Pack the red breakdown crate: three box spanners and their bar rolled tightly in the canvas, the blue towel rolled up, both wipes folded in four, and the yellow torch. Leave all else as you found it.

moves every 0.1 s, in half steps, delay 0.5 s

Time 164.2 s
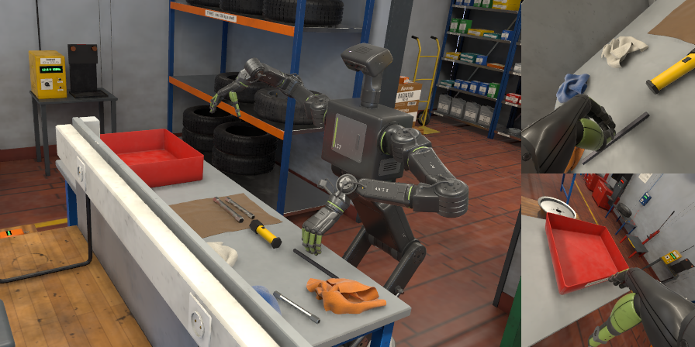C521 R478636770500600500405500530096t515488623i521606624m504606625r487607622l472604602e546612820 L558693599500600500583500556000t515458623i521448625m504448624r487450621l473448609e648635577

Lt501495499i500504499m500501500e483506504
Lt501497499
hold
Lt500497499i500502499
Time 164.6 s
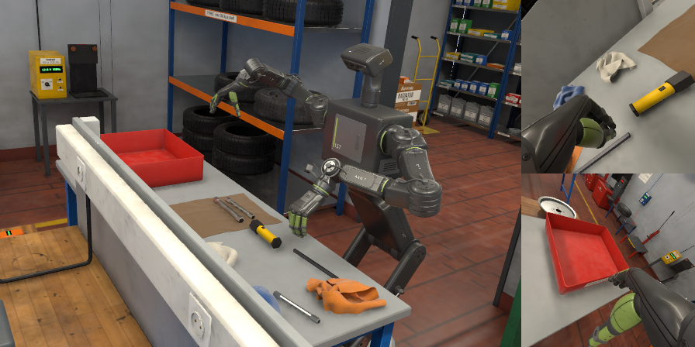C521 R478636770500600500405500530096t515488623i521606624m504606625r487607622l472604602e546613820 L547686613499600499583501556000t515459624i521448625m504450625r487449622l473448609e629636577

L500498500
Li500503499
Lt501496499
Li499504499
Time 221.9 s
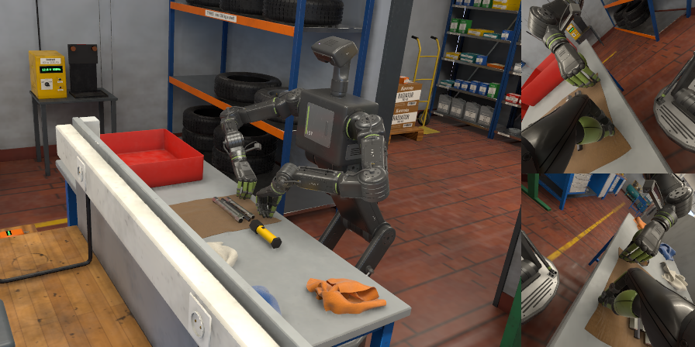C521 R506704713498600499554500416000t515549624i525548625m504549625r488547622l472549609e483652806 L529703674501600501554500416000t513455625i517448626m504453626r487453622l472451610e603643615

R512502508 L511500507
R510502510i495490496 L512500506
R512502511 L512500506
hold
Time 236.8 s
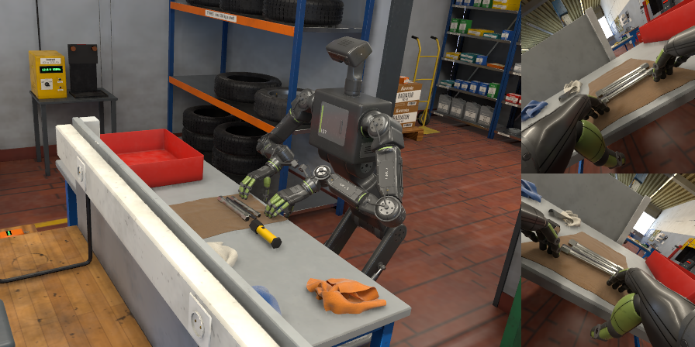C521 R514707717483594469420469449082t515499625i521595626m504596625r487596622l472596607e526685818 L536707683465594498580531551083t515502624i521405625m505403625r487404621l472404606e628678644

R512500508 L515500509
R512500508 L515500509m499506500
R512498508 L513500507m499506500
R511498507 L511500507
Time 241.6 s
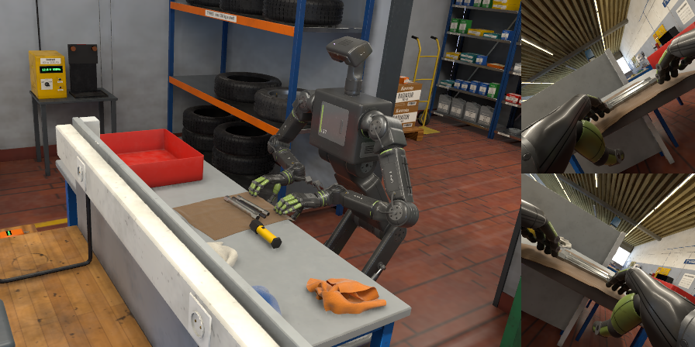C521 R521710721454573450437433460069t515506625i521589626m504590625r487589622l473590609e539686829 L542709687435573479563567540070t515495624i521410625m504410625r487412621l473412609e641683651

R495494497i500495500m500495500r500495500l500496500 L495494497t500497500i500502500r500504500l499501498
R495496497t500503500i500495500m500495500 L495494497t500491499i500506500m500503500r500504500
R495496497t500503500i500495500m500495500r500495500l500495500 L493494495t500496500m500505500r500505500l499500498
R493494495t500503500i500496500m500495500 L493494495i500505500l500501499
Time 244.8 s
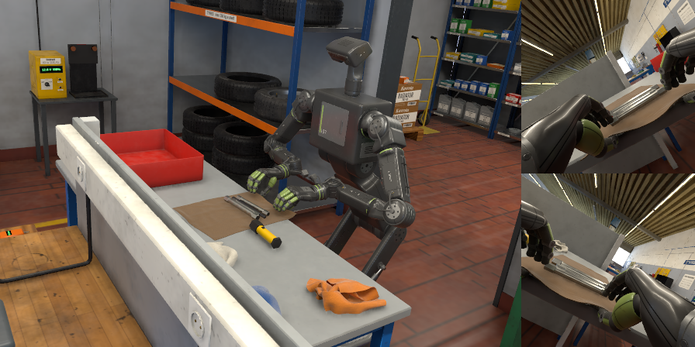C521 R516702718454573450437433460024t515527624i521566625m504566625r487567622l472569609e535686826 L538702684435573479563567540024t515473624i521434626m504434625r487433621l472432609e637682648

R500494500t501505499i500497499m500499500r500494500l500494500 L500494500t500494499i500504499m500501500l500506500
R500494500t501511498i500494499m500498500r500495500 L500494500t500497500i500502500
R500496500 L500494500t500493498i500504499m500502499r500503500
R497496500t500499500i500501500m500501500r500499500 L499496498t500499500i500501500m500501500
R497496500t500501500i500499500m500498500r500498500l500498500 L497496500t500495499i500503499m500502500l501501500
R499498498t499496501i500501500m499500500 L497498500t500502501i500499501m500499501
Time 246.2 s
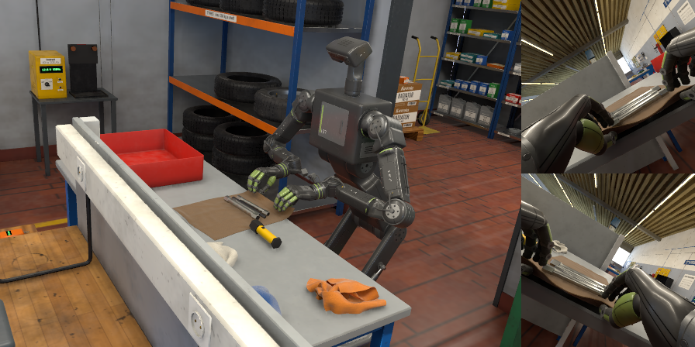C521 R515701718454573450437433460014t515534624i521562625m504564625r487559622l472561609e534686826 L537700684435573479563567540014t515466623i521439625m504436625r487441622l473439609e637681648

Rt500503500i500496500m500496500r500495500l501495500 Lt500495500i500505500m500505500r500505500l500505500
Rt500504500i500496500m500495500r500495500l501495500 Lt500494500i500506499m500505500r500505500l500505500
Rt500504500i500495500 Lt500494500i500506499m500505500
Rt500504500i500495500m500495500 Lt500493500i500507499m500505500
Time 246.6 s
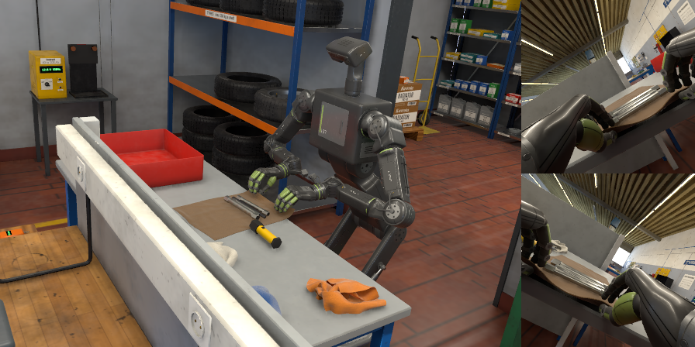C521 R516702718454573450437433460008t516536624i521558625m504560625r487554622l472557609e534686826 L537701684435573479563567540007t515464624i521443625m504441625r487446622l473444609e637682648

Rt500506500i500494499m500495500 Lt500493499m500506500
Ri500493498m500495500 Lt500490497i500508497m500504499
Rt500507499i499496499 Lt501482494i499511496m500505497
Rt501511496i499492497m500497498 Lt502475491i498514494m501506496
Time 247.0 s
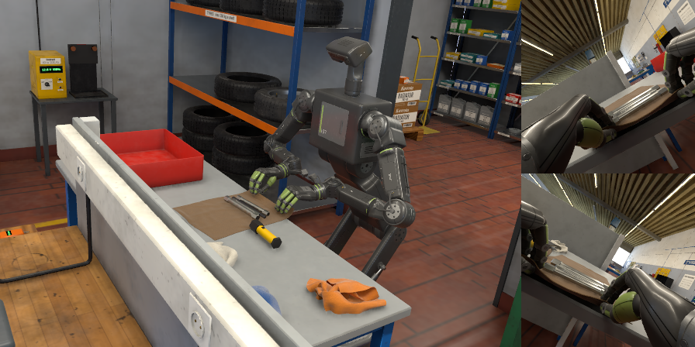C521 R516702718454573450437433460000t515540624i521554626m504555625r487548622l472550609e534686826 L538701684435573479563567540000t515460625i521447626m504447626r487452622l472450609e637681648

Rt501519493i498488495m501494497 Lt501473491
Rt502524491i498486494m501493496
Rm501493497 Lt502475491m500506497
hold
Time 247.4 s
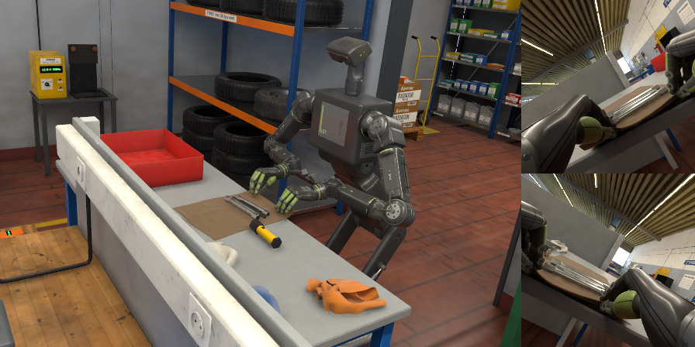C521 R516702718454573450437433460000t515540626i522552626m504551626r487547622l473549609e534686826 L538701684435573479563567540000t515461626i522449626m504451626r487453622l472451609e637681648

hold
R496490498503500497500 L496492498502500496500
R492482496503500495500 L493486495503500495500
R489478493505500493500 L493482495505500493500
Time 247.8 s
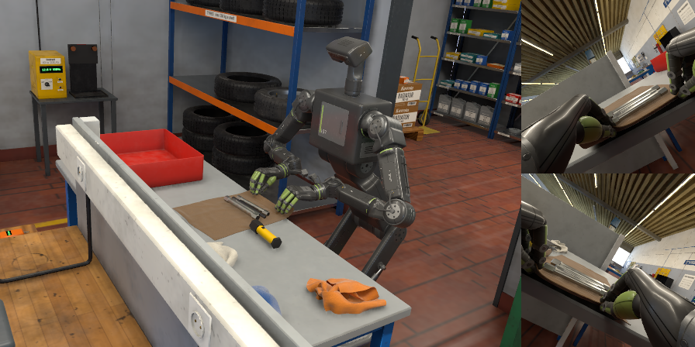C521 R516702718454573450437433460000t514540626i520550625m504550626r487547622l473549609e534686826 L538701684435573479563567540000t515458626i521447626m505450626r487453622l472451609e637681648

R489478493505500493500 L493482495504500492500
R489478493505500491500 L491484495504500492500
R488480494505500491500 L491484495506500492500e480490488
R487480493505500491500 L491484495507500489500
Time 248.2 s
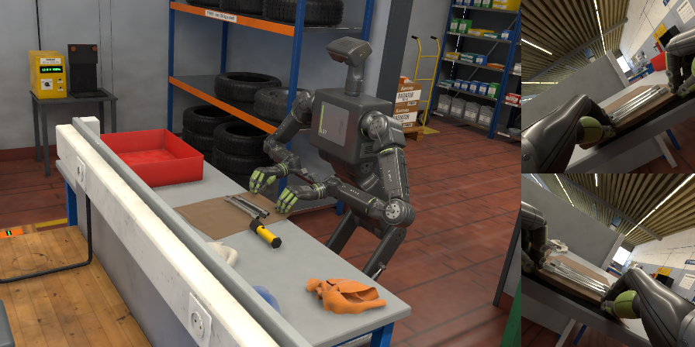C521 R515700718455574451436434459000t514541626i520551626m504550626r487547622l473549609e534686826 L537700684436574480564565541000t515458626i521447626m504450626r487453622l472451609e637681648

R487482490507500489500 L489484493507500489500
R484484490510500487500 L488486492508500488500
R484484490510500487500 L488486492509500485500
R481484490509500485500 L485486491509500485500
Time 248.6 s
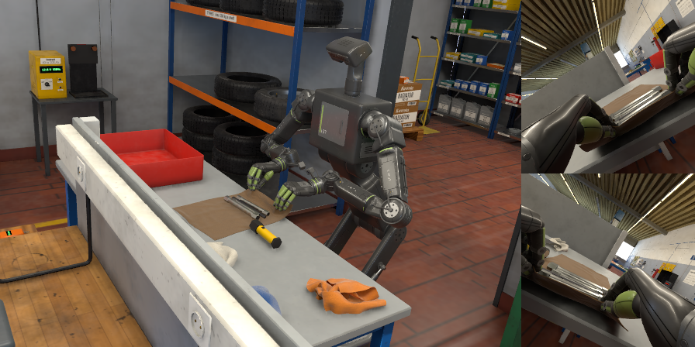C521 R513696716460579453432440457000t514541626i520551626m504550626r487547622l473549609e531686823 L535697683441579483567560543000t515458626i521447626m504450626r487453622l472451609e634680647

R481484490509500485500 L485488491509500485500
R483484488510500484500 L485488491510500484500
R483486488510500484500e469486468 L485486491510500484500
R481488490510500484500e468484470 L484486490510500484500
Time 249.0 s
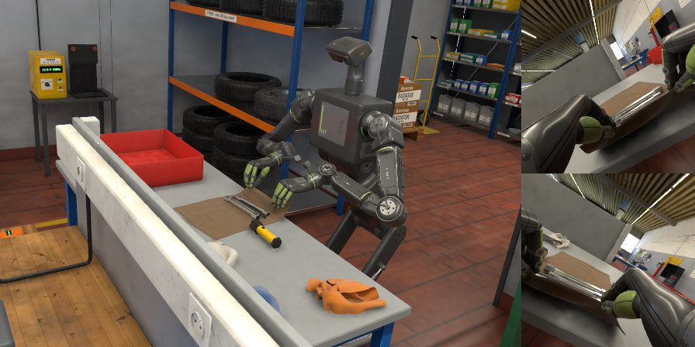C521 R510693714467585458428449454000t514541626i520551626m504550626r487547622l473549609e526685819 L533694681448585488572551546000t514458626i521447626m504450626r487453622l472451609e630678644

R481486490512500483500e471484467 L484488490512500483500
R483488488513500481500 L486488489510500481500
R481488490512500480500 L484488490512500480500
R480490488514500479500 L484490490514500479500
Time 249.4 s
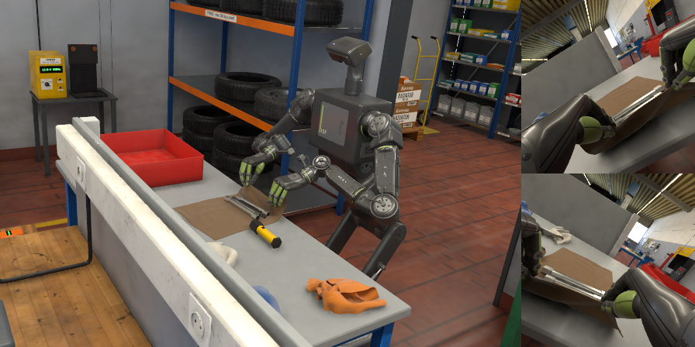C521 R506690712477591465422461450000t514541626i520551626m504550626r487547622l473549609e521683812 L530692679458591494578539550000t514458626i521447626m504450626r487453622l472451609e623676642

R480490488514500479500 L483490488514500479500
R480492488514500479500 L483490488514500479500
R480494488514500479500 L481492490514500479500e464478493
R483496488512500480500 L482494491512500480500
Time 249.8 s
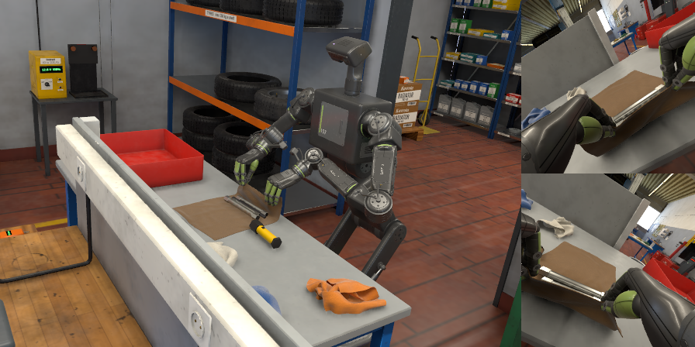C521 R502689709490596473418477448000t514541626i520551626m504550626r487547622l473549609e514680805 L527690677471596502582524552000t514458626i521447626m504450626r487453622l472451609e616673640

R481498490513500481500 L484494490512502480500
R484498490513500481500 L483496488512502480500
R484500490512500483500 L481498490510500481500
R484500490510500481500 L482498491512500483500
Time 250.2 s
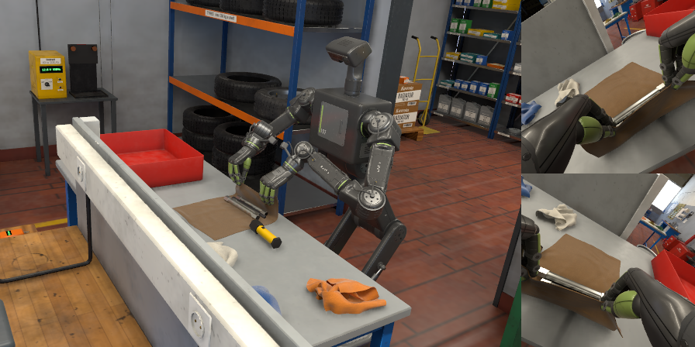C521 R498687707507598483416497446000t514542625i520552626m504550626r487547622l473549609e510676797 L523689675487598513584504554000t514458626i521447626m504450626r487453622l472451609e609670639

R484500493512500483500 L484498490510500484500
R491500495507500489500 L492498494507500489500
hold
hold
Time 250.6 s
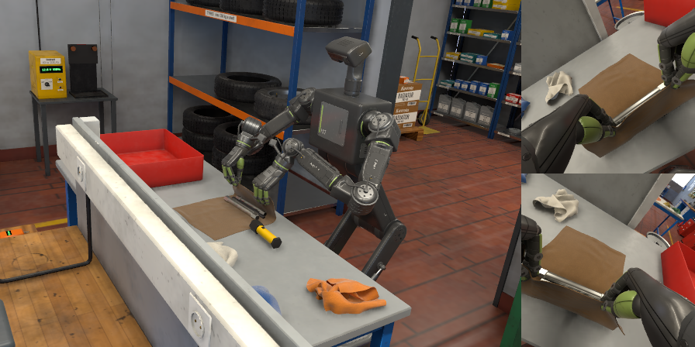C521 R495687704521597493417514447000t514542625i520552626m504550626r487547622l473549609e507673789 L520688672503597522584486553000t514458626i521447626m504450626r487453622l472451609e602666639

hold
hold
hold
hold
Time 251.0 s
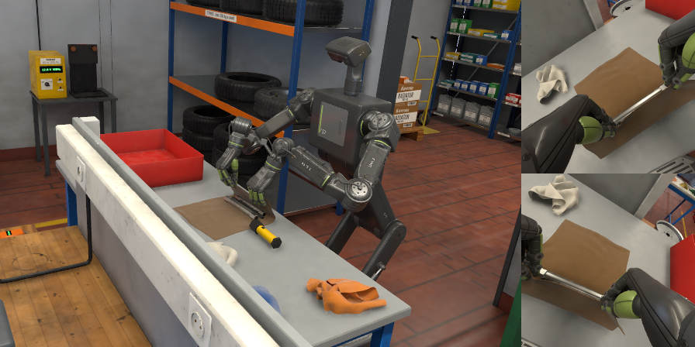C521 R492688703531595499419527448000t514542625i520552626m504550626r487547622l473549609e505670784 L517688671512595529582474552000t514457626i521447626m504450626r487453622l472451609e596664640

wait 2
R496502498505500493500 L495502497504500492500
R489508493509500485500 L488508494509500485500
R485512491510500481500 L485510491512500483500
R487512493512500483500 L485510491510500481500
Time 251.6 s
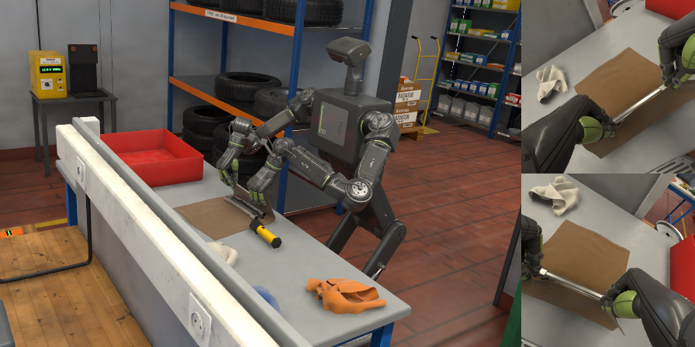C521 R492688703531595499419526448000t514542625i520552626m504550626r487547622l473549609e505670784 L517688671512595529582474552000t514457626i521447626m504450626r487453622l472451609e596664640

R489510493512500483500 L488508492510500481500
R489510493512500483500 L491510495512500483500
R489512493512500483500 L489510493510500484500
R491512495510500484500 L488510494510500484500
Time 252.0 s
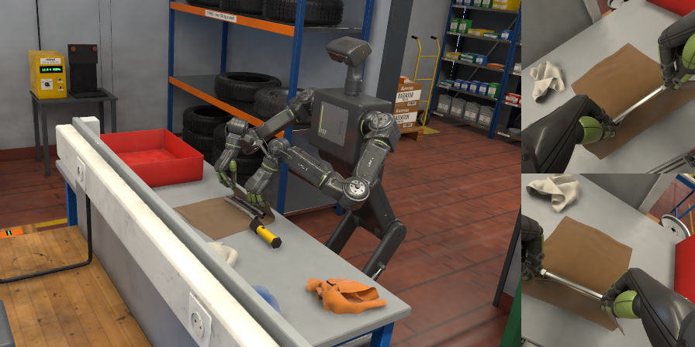C521 R491689702538593503421534449000t514542625i520552626m504550626r487547622l473549609e505669781 L516690670519593533579466550000t514457626i521447626m504450626r487453622l472451609e594663640

R491512495510498484500 L489512493510500484500
R491514495510500484500 L491512495510500484500
R492514494510500484500e493472472 L491514495509500482500
R492512496510500487500e488466479 L493512495509500485500
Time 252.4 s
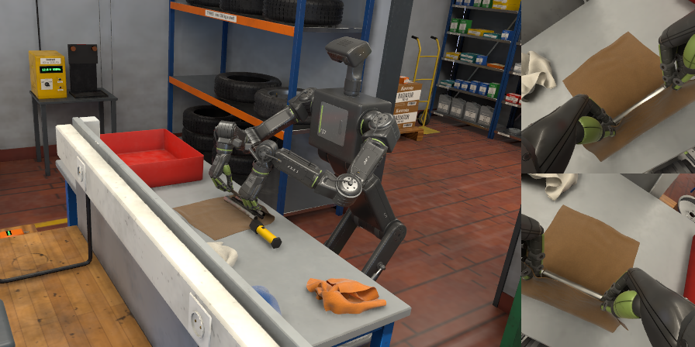C521 R488692700550586511426549453000t514542625i520552626m504550626r487547622l473549609e504666775 L513692668531586541574451547000t514457626i521447626m504450626r487453622l472451609e588661643

R496506498506500492500e493476485 L496506498
L500500500500500497500
hold
hold
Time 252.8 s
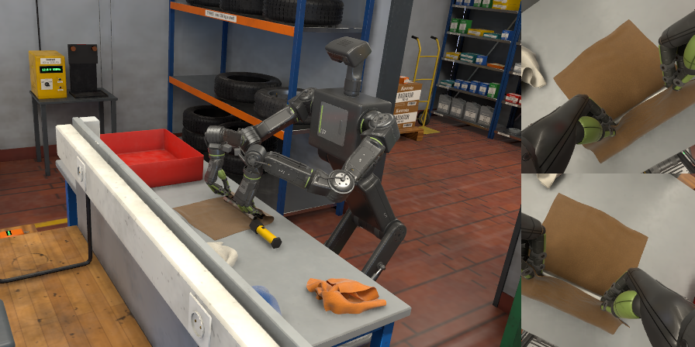C521 R486696699561577518434562458000t514542625i519552626m504550626r487547622l473549609e504663769 L511695667542577548566438542000t514457626i521447626m504450626r487453622l472451609e582659646

hold
hold
R500500500497500503500t503520493i500487495m500494497r500501500l500501500
R500502500495500507500t502511496i501494497m500498497r500504500l499504500
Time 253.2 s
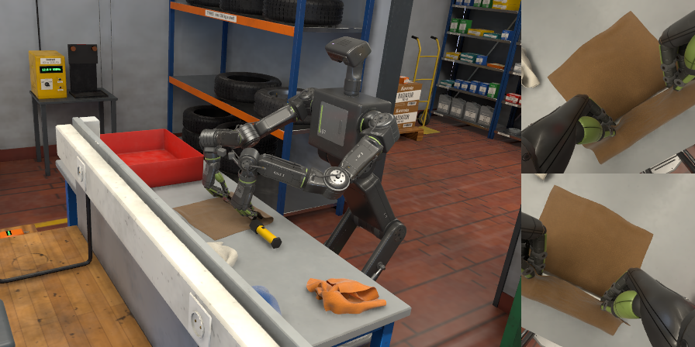C521 R486697699565573521438567460000t514542625i519552626m504550626r487547622l473549609e502658766 L510696666546573550563433540000t514457626i521447626m504450626r487453622l472451609e579657648

R500504500495500509500t502497499i501504500m500506499r500510500l499508500
R500502500495500509500t501497499i501503499m501504499r500507500l500507500
R500500503493500511500t501489499i500513501m501511500r500510500l500509500
R501500502490500513500t501492499i500506499m500505500r500505500l500505500
R504498502488500517500t501491499i500507499m500506500r500507500l500507500
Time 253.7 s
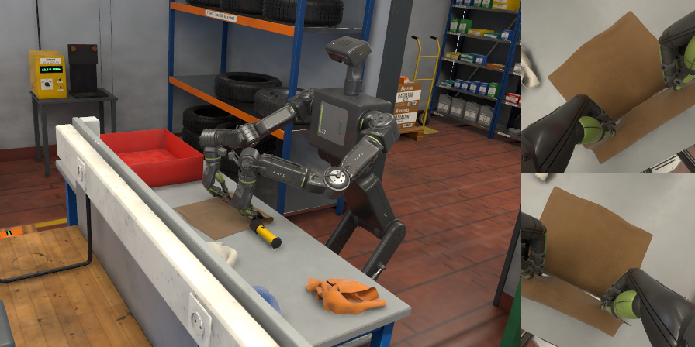C521 R485697698564574520436566459000t514542625i520552626m503551626r487547622l473549609e502659766 L510696666546573550563433540000t514457626i521447626m504450626r487453622l472451609e578657648

R505494503486500521500t500496500i500502499m500503500r500505500l500506500
R505494503483500524500
R505492503481502528500t500499501m500502500r500503500l500503500
R505492503481500528500
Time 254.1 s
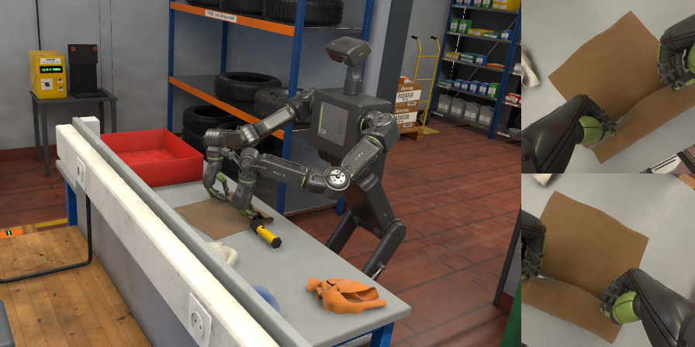C521 R485698698558580517431558456008t515536624i521560626m504558625r487557622l472559609e502661770 L510696666546573550563433540000t514457626i521447626m504450626r487453622l472451609e578657648

R507492505481500528500t500499500i500501500m500502500r500502500l500502500
R507492505481500528500
R508492506481500528500t500498500i500502500m500502500r500502500l500502500
R511494507483500527500
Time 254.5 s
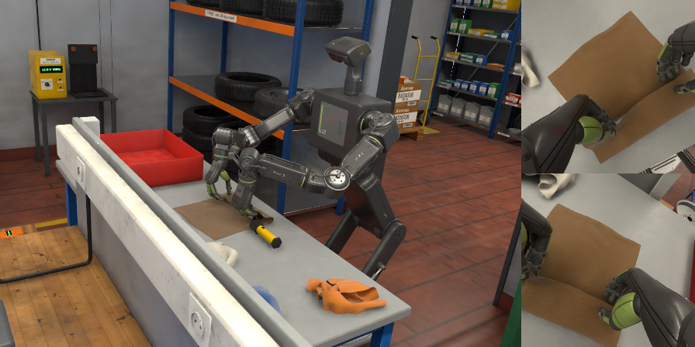C521 R485698698543590507423541451018t515530624i521563625m504563625r487563622l472565609e503665777 L510696666546573550563433540000t514457626i521447626m504450626r487453622l472451609e578657648

R512494508486500524500t500497500i500503500m500503500r500503500l500503500
R515494509486500521500r500502500
R519494510487500519500t500497500i500504500m500504500r500503500l500503500
R521494514488500517500m500502500e510510531
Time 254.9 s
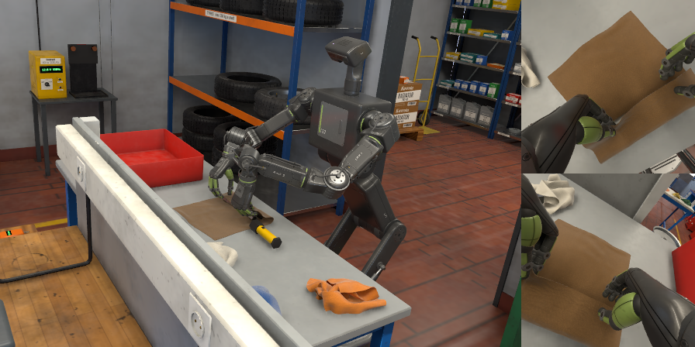C521 R485697699522597493417515447020t515529624i521564625m504565625r487565622l472567609e505670786 L510696666546573550563433540000t514457626i521447626m504450626r487453622l472451609e578657648

R523494515490500516500t500496500i500504500m500503500r500503500l500503500e508508529
R521496514491500515500t500497500
R520498512490500513500t500495500i500504500m500504500r500504500l500505500
R520498512492500512500
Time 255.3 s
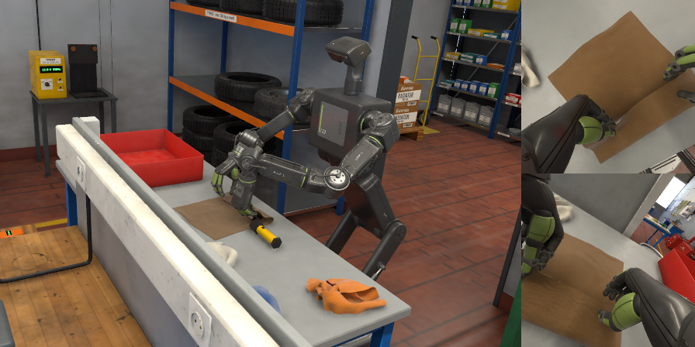C521 R487696700505598482416494446026t515527624i521567625m504567625r487568622l472570609e507674794 L510696666546573550563433540000t514457626i521447626m504450626r487453622l472451609e578657648

R520500512493500511500t500494500i500505500m500506500r500506500l501505500
R519500510495500509500t500496500m500504500r500504500
R517502512495500509500t500495500i500505500m500505500r500505500l500505500
R516504510493500511500t500496500m500504500r500504500l500504500
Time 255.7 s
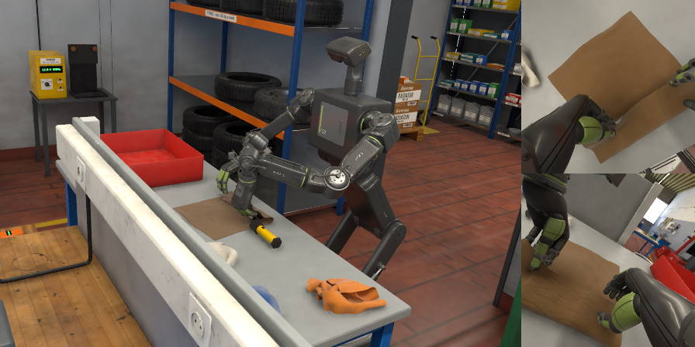C521 R491695702493597475417480447033t515523624i521571625m504571625r487571622l472573609e510676800 L510696666546573550563433540000t514457626i521447626m504450626r487453622l472451609e578658648

R515506509492502512500i500503500
R512508506492500512500
R509512505491500515500t500498500i500502500m500501500r500501500l500501500
R508514506490500519500
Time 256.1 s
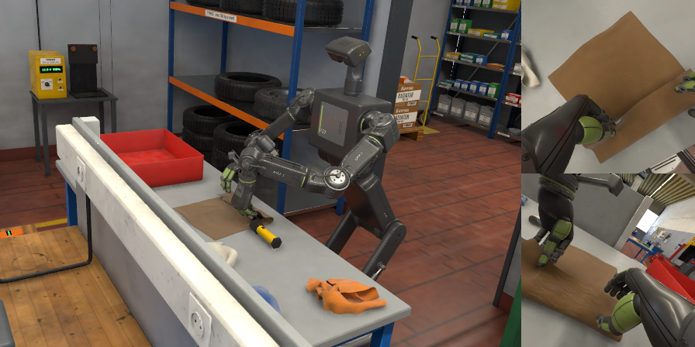C521 R495695705485594470420471448043t515518624i521576625m504576625r487577622l473578609e513679805 L510696666546573550563433540000t514457626i521447626m504450626r487453622l472451609e578657648

R507516505488500517500
R504510502493500511500
hold
hold
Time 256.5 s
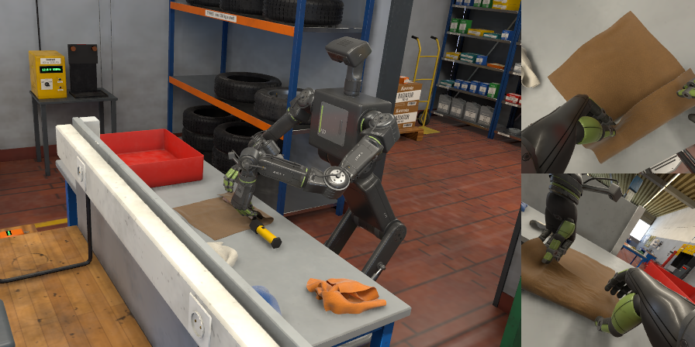C521 R497697706477590464423461451050t515514624i521579625m504580625r487580622l473582609e517681809 L510696666546573550563433540000t514457626i521447626m504450626r487453622l472451609e578657648

hold
R503498500 L500500500498500504500t502480493i499514495m501506497r500499500l500499500
Rt501500500 L499502498498500507500t501489496i500508497m501503498r500496500l500496500
L497504497496500508500t501505499i500497499m500493499r500488500l500489500
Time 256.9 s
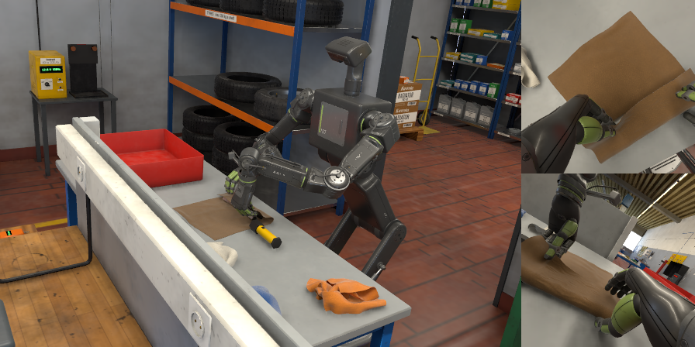C521 R497700707468586459427450453052t515513624i521580625m504580625r487580622l472582609e522684813 L510696667546573550563433540000t514457626i521447626m504450626r487453622l472451609e578657648

L497504497495500509500t500502498i499499499m500497499r500494500l500495500
L499502498492500512500t501511498i499489500m500487500r500491500l500490500
L500500500490500513500t501506498i499493499m500494500r500497500l500496500
L501498502488500517500t501510499i500489499m500490500r500492500l500492500
L503494503488500523500t500505500i500495499r500493500l500493500
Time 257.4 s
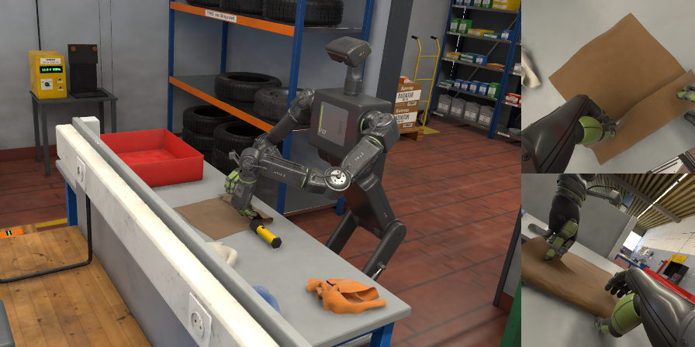C521 R497700706468585459427450453052t515513624i521580625m504580625r487580622l472582609e522684813 L510697666545575549564435541000t515458626i522448626m504450626r487452622l472450609e579658648

L506494501485498525500t500504501i500496500
L506492501483498527500t500502501m500498500r500496500l500496500
L505492503481500528500i500499501
L505492503483500530500t500502500i500498500m500498500r500498500l500498500
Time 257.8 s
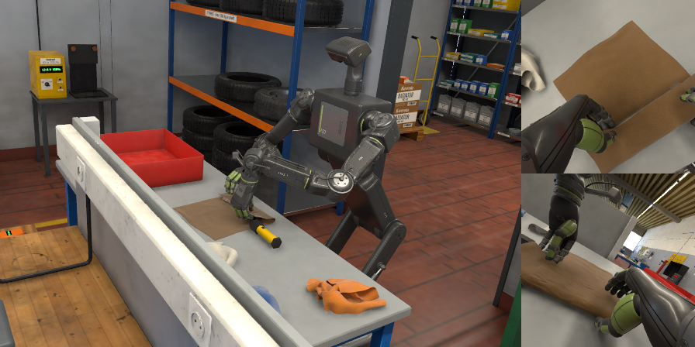C521 R498700706468585459427450453052t515513624i521580625m504580625r487580622l472582609e522684813 L508698666539580545569442544007t515464624i521443626m504442625r487443622l472442609e582660646

L505492503483500530500
L505492503481500528500t500502500i500498500m500498500r500498500l500497500e535510489
L509492505483500527500e534508491
L512494508486500524500t500502500i500498500m500498500r500497500l500497500
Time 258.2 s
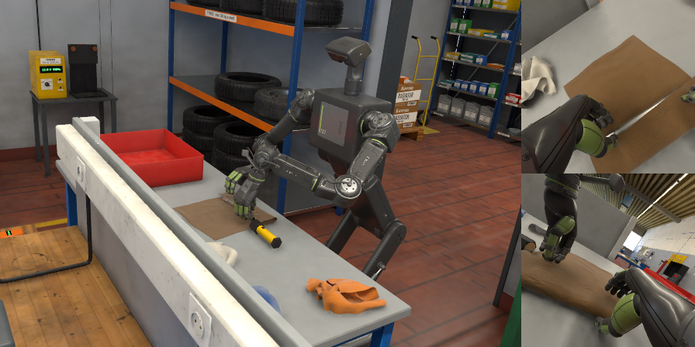C521 R498700706468585459427450453052t515513624i521580625m504580625r487580622l472582609e522684813 L508697665522591535578462550021t515471624i521435625m504435625r487435622l472433609e589663643

L516494510488500520500t500502500
L519494510488500517500t500503500i500497500m500497500r500497500l500498500
L520496512490500516500
L521496514491500515500t500503500i500497500m500497500r500497500l501497500
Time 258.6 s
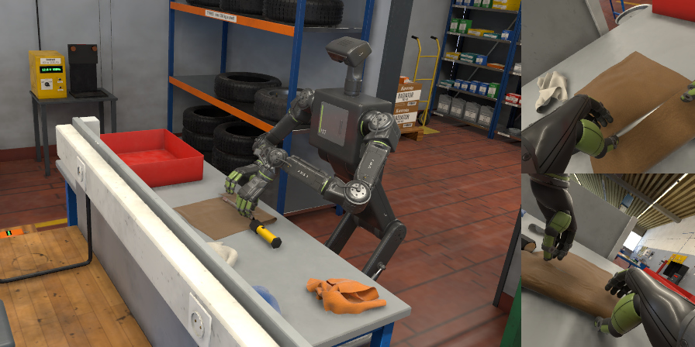C521 R498700706468585459427450453052t515513624i521580625m504580625r487580622l472582609e522684813 L508696665501598521583488554025t515473624i521433625m504433625r487433622l472431609e597666641

L521496514491500515500r500498500
L523496515491500515500t500504500i500497500m500497500r500497500l500496500
L523498515492500512500
L521500514493500511500t500505500i500495500m500495500r500495500l500495500
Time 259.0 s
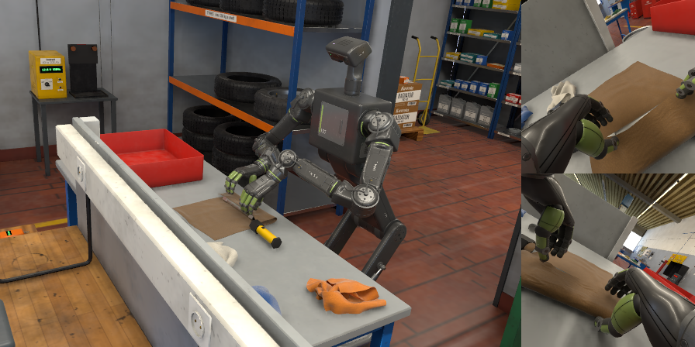C521 R498700706468585459427450453052t515513624i521580625m504580625r487580622l472582609e522684813 L511695667485598511584507554029t515475624i521431625m504431625r487430622l472428609e604669640

L521502514493500511500
L521502514493500511500t500506500i500494500m500495500r500495500l500495500
L519504510492500512500t500504500
L516506510493500513500t500503500m500497500r500497500
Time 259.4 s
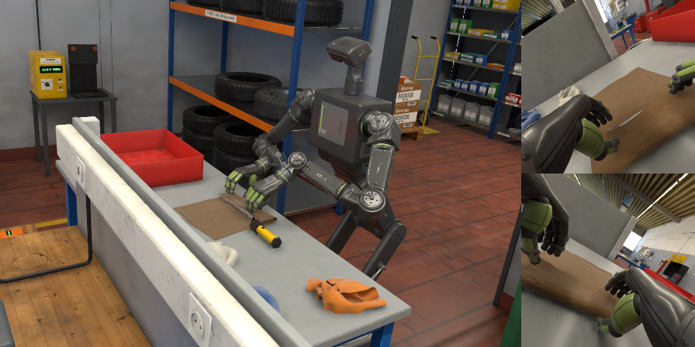C521 R498700706468586459427450453052t515513624i521580625m504580625r487580622l472582609e522684813 L515694669474596504582520553035t515478624i521428625m504428625r487427622l473425609e611672640

L513508510493500513500l500499500
L512512508491500515500t500501500i500499500l500499500e525510505
L509516505488500517500t500501500e526510507
L507516505488500517500
